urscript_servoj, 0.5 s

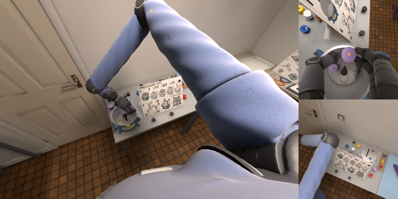R joints 102 -1 -133 102 -74 5 1, 657 -60 184, 4 -47 -88, -99 -11 1, 33, tips 0 -29 176, 15 27 177, -15 27 178. Torso joints 879. Base. Head -19 50. Camera 130 -25 910, 60 -21 -77, -33 -95 0
servoj([1.7809, -0.0097, -2.3225, 1.7885, -1.2904, 0.0846, 0.0252])
rq_move(200)
set_thumb([0.000, -0.029, 0.176])
set_index([0.015, 0.027, 0.177])
set_middle([-0.015, 0.027, 0.178])
set_torso([0.879])
set_base([0.000, 0.000, 0.0000])
set_head([-0.3312, 0.8779])

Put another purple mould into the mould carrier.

servoj([1.6292, -0.0566, -2.3668, 1.6302, -1.2543, 0.0149, -0.0083])
rq_move(225)
set_thumb([0.000, -0.012, 0.171])
set_index([0.015, 0.015, 0.174])
set_middle([-0.015, 0.014, 0.174])
set_torso([0.876])
set_base([0.000, 0.000, 0.0006])
set_head([-0.3296, 0.8779])
